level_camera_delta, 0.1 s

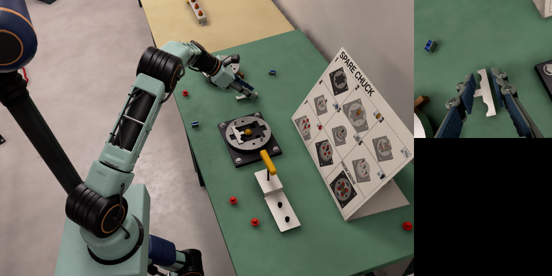R 39 980 1081, 63 77 13, 19 1 -98, 30. Base. Camera 1015, -9 75 66, 99 12 0

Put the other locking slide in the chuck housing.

R500503500500500500500
